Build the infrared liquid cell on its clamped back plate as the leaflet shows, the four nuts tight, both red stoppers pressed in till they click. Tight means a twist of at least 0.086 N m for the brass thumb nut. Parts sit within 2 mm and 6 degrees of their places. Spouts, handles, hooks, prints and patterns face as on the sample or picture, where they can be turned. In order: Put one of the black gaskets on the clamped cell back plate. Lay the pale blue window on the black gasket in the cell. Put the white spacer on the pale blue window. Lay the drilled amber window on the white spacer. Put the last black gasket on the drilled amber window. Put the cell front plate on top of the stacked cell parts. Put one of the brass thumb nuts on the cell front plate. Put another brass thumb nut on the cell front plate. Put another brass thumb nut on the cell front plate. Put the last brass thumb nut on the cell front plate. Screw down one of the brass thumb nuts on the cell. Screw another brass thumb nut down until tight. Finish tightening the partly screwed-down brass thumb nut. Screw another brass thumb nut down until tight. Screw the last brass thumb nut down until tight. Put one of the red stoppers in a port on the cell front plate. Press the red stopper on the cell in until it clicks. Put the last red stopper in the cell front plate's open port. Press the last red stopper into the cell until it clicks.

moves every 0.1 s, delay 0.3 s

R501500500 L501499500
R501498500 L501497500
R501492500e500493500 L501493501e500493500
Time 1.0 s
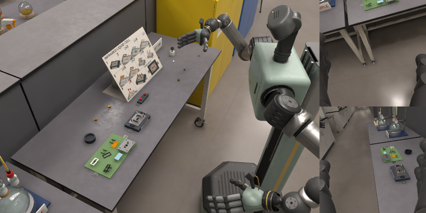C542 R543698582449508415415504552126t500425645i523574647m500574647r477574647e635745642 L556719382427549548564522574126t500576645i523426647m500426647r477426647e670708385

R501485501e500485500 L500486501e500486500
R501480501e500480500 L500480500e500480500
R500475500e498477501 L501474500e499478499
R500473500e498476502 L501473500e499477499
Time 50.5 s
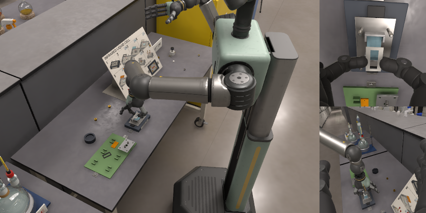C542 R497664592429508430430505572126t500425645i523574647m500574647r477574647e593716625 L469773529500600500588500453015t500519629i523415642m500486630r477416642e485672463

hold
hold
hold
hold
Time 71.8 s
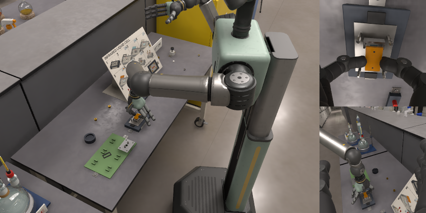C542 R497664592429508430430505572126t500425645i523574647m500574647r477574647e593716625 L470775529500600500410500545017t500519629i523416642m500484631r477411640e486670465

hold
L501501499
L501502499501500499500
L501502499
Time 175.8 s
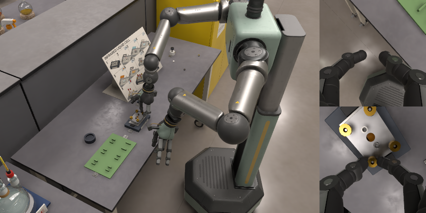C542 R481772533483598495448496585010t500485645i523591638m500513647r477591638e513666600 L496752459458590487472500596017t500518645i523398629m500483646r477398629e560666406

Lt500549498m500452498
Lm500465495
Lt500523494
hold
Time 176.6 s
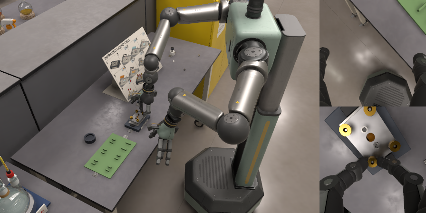C542 R481772533483598495448496585010t500485645i523591638m500513647r477591638e513666600 L496752459458590487472500596126t500573646i523398629m500427647r477398629e560666406

R501499501 L489501511509481500500t500490499m500510499
Rt500499500m500501500 L488502513510477500500t500490500m500510500
R501498501t500499500m500501500 L488502514511475501500t500491500m500511500
R501496501 L489502513511476501500t500493500m500511500
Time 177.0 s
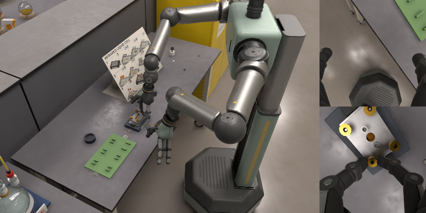C542 R481772533483598495448496585012t500484646i523591638m500514648r477591638e513666600 L493752461459591488459493591119t500569645i523398629m500433647r477398629e557667407

R501490501t500497500m500503500 L490502512511476500500t500494500m500511500
R502483502499501500500t500497499 L489501512510475500500t500494500m500511500
R505476512500505501500t500498499i500503498r500503498 L489501512509475501500t500493500m500511496
R508472525500508502500t500500499i500507495m500501499r500507495 L489502512510474500500t500492499m500512491e483500512
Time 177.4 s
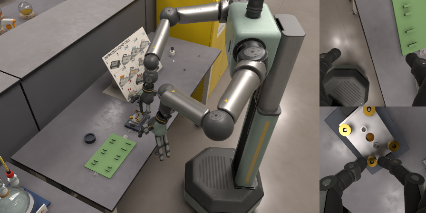C542 R480771533483599495448496585015t500482646i523591638m500515647r477591638e513666600 L488754466463592489429479568095t500559646i523398629m500446647r477398629e549669411

R512479538500510502500i500509493r500509493 L490501512510475500500t500492499m500511487e485500512
R514486548500512502500t500501500i500508494r500508493 L490501513509475500500t500491498m500510487e484499512
R515492552501513503500i500506495r500506495 L490502512509475500500t500491495m500510492e484497513
R515494553501513503500t500501500 L489501511509474501500t500491492m500510496e486497511
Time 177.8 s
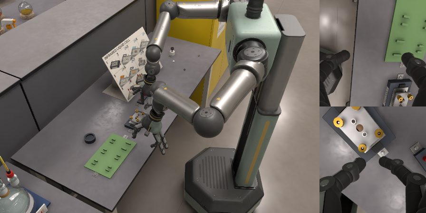C542 R482761540481598496455495589019t500481645i523595636m500517647r477595636e512660606 L482755470467594490410471532073t500552645i523398629m500461641r477398629e542670416

R516496553500513503500 L490501511508474500500t500491489m500510499e484495513
R516496552500513503500i500502498m500499500 L491501511508475500500t500490487m500511499e485497514
R515496553500513504500i500503497 L491501512508474500500t500490491m500505500e487500512
R515495554500514504500 L492502512508474500500t500491495m500505500e487503514
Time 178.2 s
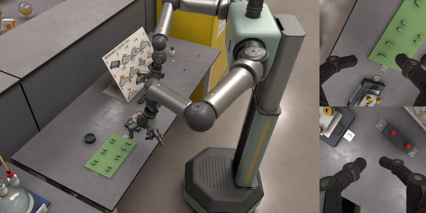C542 R488758563476597501474492596018t500481645i523600631m500517646r477602630e515657626 L477756475470595491405469492051t500541640i523398629m500473631r477398629e536669421

R516495553500514504500 L492501513508474500500t500493498m500504500e486497515
R516496552500513504500i500504497 L492501513508474499500t500494500m500503500e486495515
R515496553499513504500 L492501512507474499500t500493501
R515495554499513505500i500502498 L493501512507474499500e488501515
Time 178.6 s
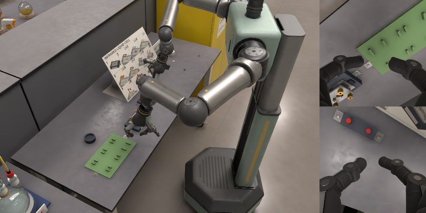C542 R493756586471596506495492600017t500482645i523600631m500516646r477602629e523655645 L473757480474596492416473453031t500530629i523398629m500481631r477398629e530668426

R515495553499513505500 L494501513507474500500t500495500e488495515
R515496552499512505500 L493501513506474500500t500496500
R515496553499512505500 L494501514506474499500t500496500
R515495551499512505500 L495501513506474499500t500500499m500503499e489498516
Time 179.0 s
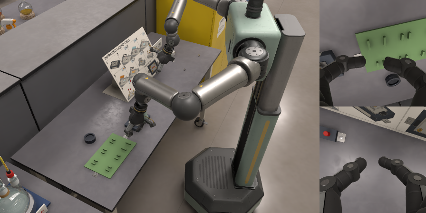C542 R499754609466593511515494599017t500482645i523603629m500516646r477602630e536654664 L469758486478597494441482421022t500523629i523398629m500483631r477398629e525667432

R514496546499510504500 L496501513506474499500t500498498i500505504m500506498r500505504e490496515
R512497539499508503500 L496500513505474499500t500498500i500499500m500500501r500500499e490500516
R509497529500506503500 L497501514505474499500m500498501r500499499e489498518
R506497520500504502500 L497501514505473499500e490497517
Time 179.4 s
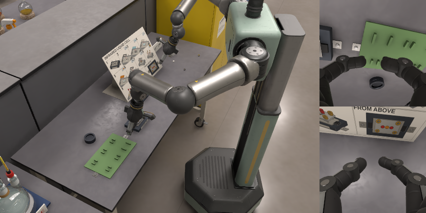C542 R505752632462591515533498594017t500482645i523603629m500516646r477602630e558656681 L467759492482598495476490403018t500520629i523398629m500484630r477398629e520666438

R502498509 L499501513505474499500t500499500
R501499502 L500501514505473499500
L502500514504473498500e492499516
L504500515504474498500e492495516
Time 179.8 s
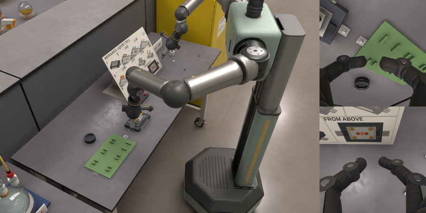C542 R508752644460590518540500592017t500482645i523603629m500516646r477602629e575658688 L465760498485599496516498401017t500519629i523397629m500484631r477397629e516665445

L504499515504473499500e494497513
L505499515504473499500e494497513
L506500514503474498500e495498513
L506500514503473498500e495499513
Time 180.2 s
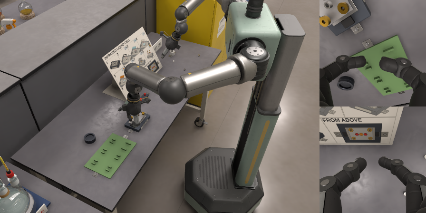C542 R507752644460590518540500592017t500482645i523603629m500516646r477602630e576659688 L466760505489599497554503416017t500518629i523397629m500483631r477397629e513665450

L507501514503473498500e494499514
L506502514502473498500e496502513
L506503514502473498500e496507513
L507506514502473498500e497511512
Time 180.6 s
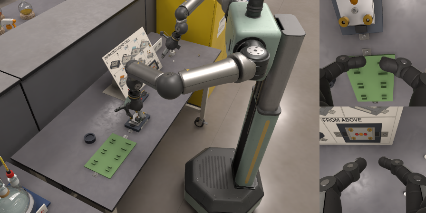C542 R508752644460590518540500592017t500482645i523603629m500516646r477602630e576659688 L468760512494600498586505448017t500518629i523397629m500483631r477397629e510664456

L506509513502473498500e498514511
L505512510502474498500e497514512
L503512506501478498500
L502511502501484498500
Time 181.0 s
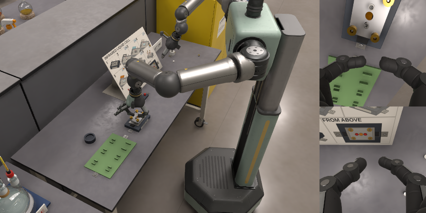C542 R508752644460590518540500592017t500482645i523603629m500516646r477602630e576658688 L470762518497600499598503482017t500518629i523397629m500483631r477397629e509666460

L502507500501491499500
hold
hold
hold
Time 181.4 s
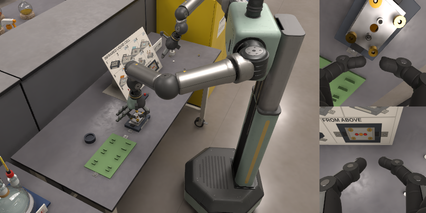C542 R507752644460590518540500592017t500482645i523603629m500516646r477602630e576659688 L471768521500600500599500512017t500518629i523397629m500483631r477397629e509671464

hold
R500499498
hold
R501499498
hold
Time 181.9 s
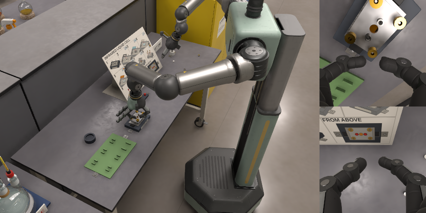C542 R508752644460590518540500592017t500482645i523603629m500516646r477602630e576659688 L471768521500600500599500512017t500518629i523397629m500483631r477397629e509672463

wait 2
L501502499
L501504499
L501505500
L500505500
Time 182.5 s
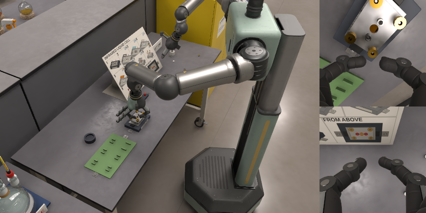C542 R507752644460590518540500592017t500482645i523603629m500516646r477602630e575658688 L471768521500600500599500512017t500518629i523397629m500483631r477397629e509672463

L501506500
L501505500t500498500m500502500
L501503499499501500500t500495500m500505500
L501501499m500505500
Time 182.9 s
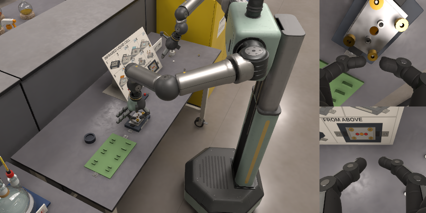C542 R507752644460590518540500592017t500482645i523603629m500516646r477602630e575658688 L471770521500600500599500512017t500518629i523397629m500483631r477397629e509673464

L501500499500502501500t500496500m500505500
L501500499501507501500t500499500m500501500
L501500499500526500500t500500499i500502502m500504498r500502502
L501500498500547500500t500499498i500506505m500504497r500506505
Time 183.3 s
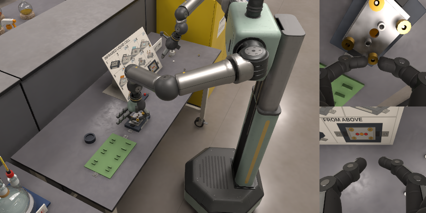C542 R507752644460590518540500592017t500482645i523603629m500516646r477602630e575658688 L471772521500600500599500511011t500515629i523397629m500487631r477397629e509674465

L501500499500557500500t500498498m500505497e497486505
L501500499500558500500t500498499i500506505m500504498r500506505
L501499499500558500500i500506505r500506505
L501499499500559500500i500506505m500504499r500506505e498485507
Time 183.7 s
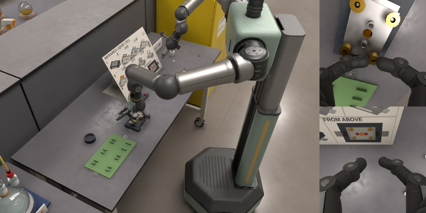C542 R507752644460590518540500592017t500482645i523603629m500516646r477602630e575658688 L471772521500600500596500473009t500515629i523399630m500488630r477399630e509672465

L501499499500559500500r500506504
L500499499500558500500i500501501r500502501
L500499499500559500500e497485510
L500499499500558500500r500502501
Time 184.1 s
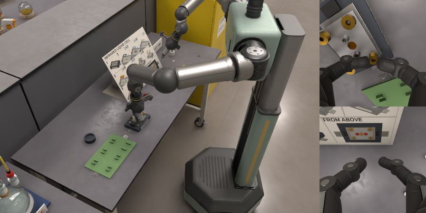C542 R507752644460590518540500592017t500482645i523603629m500516646r477602630e575659688 L471772521500600500540500408009t500515628i523406636m500488630r477406636e507666467

L500499499500559500500
L500500499501559500500i500499499r500504502e499485511
Re497496499 L500500499501557500500r500503502
L500499499500555501500e499493507
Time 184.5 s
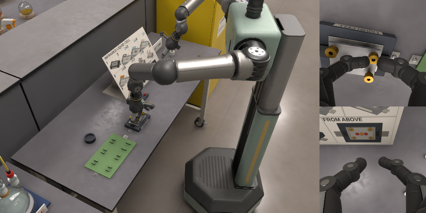C542 R508752644460590518540500592017t500482645i523603629m500516646r477602630e575659688 L471772521500600499456499410009t500515629i523407637m500488631r477409638e506659471

L499500499500555501500e499500501
Re499502500 L500500498500556500500m500505497e500501502
L500500498500557500500e500501502
L499500499500555500500e500501500
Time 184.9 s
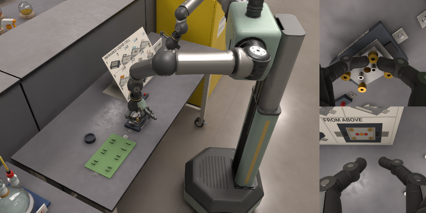C542 R507752644460590518540500592017t500482645i523603629m500516646r477602630e575658688 L471772521500600500403500475009t500514629i523409639m500487631r477413640e506653474

L499500499500555501500e500501500
L499500499500556501500e500500501
L499499499500555500500e499502502
L499499500500555500500e499501503
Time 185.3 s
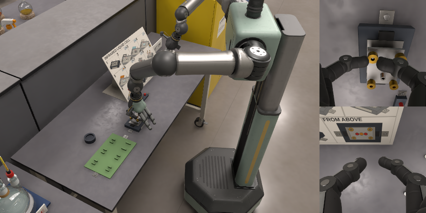C542 R508752644460590518540500592017t500482645i523603629m500516646r477602630e575659688 L471772521500600500423500564009t500514628i523410639m500487631r477413641e506653474

L499500500501555500500e500500501
L501500500501556500500e500502500
L501499500500557500500
L501500500500558500500
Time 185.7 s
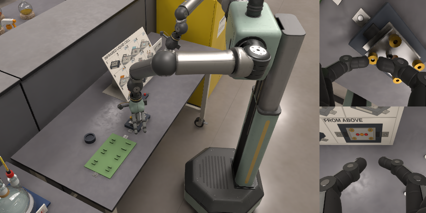C542 R507751644460590518540500592017t500482645i523603629m500516646r477602630e575657688 L471772521500600499486501599009t500514628i523410639m500488630r477413641e506653475

L501499500500547501500
L501499500500525501500
hold
hold
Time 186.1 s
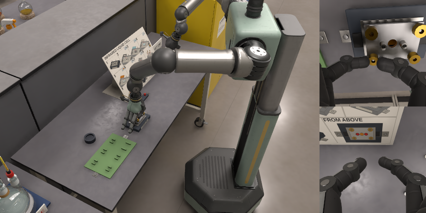C542 R507752644460590518540500592017t500482645i523603629m500516646r477602630e575658688 L471772521500600500572500569009t500515629i523410639m500488630r477413641e506649478

hold
L501499499500498500500t500499499i500498499m500502499e500505496
L501499499501493499500t500499500i500499500m500501500e500510491
L501498499501473499500t500501500m500499500
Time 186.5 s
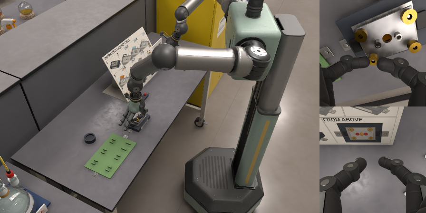C542 R507752644460590518540500592017t500482645i523603629m500516646r477602630e575658688 L471772521499600500580501560009t500515629i523410639m500488630r477413641e506649479

L502497499500452500500
L502498498499444500500t500502500m500499500
L502499498500442500500t500502500m500499499
L501500499500442500500t500503500i500495496m500497500r500494496
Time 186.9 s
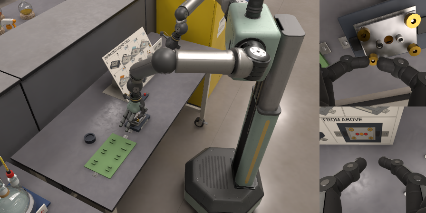C542 R507752644460590518540500592017t500482645i523603629m500516646r477602630e575659688 L471772521500600501567500574009t500515629i523409639m500488631r477413641e506652475

L501500499500441499500t500502500i500494496r500490493
L501500499500441499500i500489492r500488491
L501500499500441500500r500490492
L501500499499441500500i500492493m500499500r500493494e502512498
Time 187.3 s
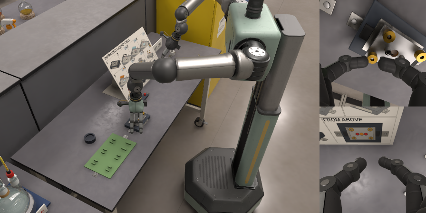C542 R507752644460590518540500592017t500482645i523603629m500516646r477602630e575659688 L471772521500600500488500599013t500517629i523410639m500486630r477412640e507659470

L501499499499441500500i500496497
L501499500500442500500i500496496
L502500499500442500500r500499499
L501500498500441500500e501512499
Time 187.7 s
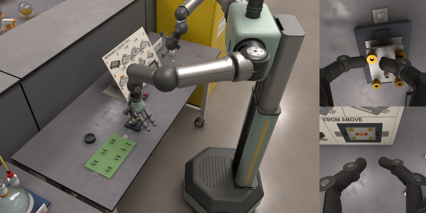C542 R507752644460590518540500592017t500482645i523603629m500516646r477602630e575658688 L471772521500600500415500553016t500518629i523402633m500484631r477400631e507666467

L501500498500442500500
L501499499500441500500r500499500
L502499499500441500500
L501499499499441500500e501507502
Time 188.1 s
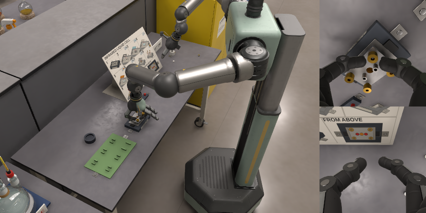C542 R507752644460590518540500592017t500482645i523603629m500516646r477602630e575658688 L471772521500600500405500469017t500518629i523398630m500484631r477398629e508671465

L501500499500441500500e498497504
L501500500500442500500
L501499500500441500500e499499503
L502499499500441500500
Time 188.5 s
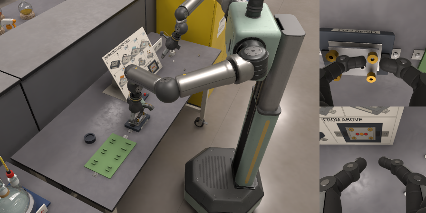C542 R507752644460590518540500592017t500482645i523603629m500516646r477602630e575658688 L471772521500600500474500403017t500518629i523398629m500484631r477397629e509675464

L501498499500441500500e499499502
L501501498500441500500e499497502
L501500499500443500500t500498500m500502500e499499503
L501501500500442500500t500495500m500505500
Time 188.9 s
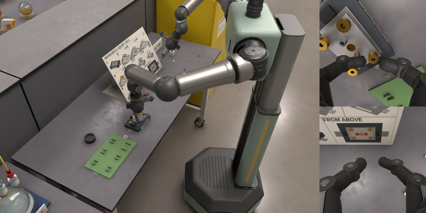C542 R507752644460590518540500592017t500482645i523603629m500516646r477602630e575658688 L471772521500600500548500412017t500518629i523398629m500484631r477397629e509676464

L501501499500445500500e502509500
L502501498500467500500t500496500m500505500
L501499499500496500500t500499500m500501500
L501500499500525500500t500500499i500501501m500503498r500501501
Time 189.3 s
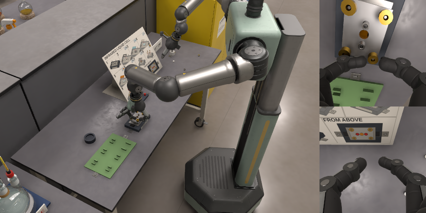C542 R507752644460590518540500592017t500482645i523603629m500516646r477602630e575658688 L471772521500600500598500481014t500517629i523398629m500485631r477397629e509676465

L501500499500547500500t500499498i500504504m500505497r500504504
L501500499501557500500t500498499i500506505r500506505
L501500499501558500500i500506505r500507505e497487504
L501500499500559500500i500506505r500506504
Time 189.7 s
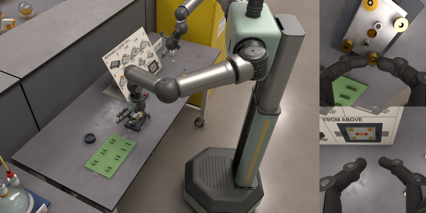C542 R507752644460590518540500592017t500482645i523603629m500516646r477602630e575658688 L471772521500600500600500494010t500514629i523398629m500487631r477397629e510677465

L501500499500559500500i500506505r500506505
L501500499501558500500i500506504r500506504
L501500499501559500500i500502501r500507504e498485505
L501500499500558501500r500502501
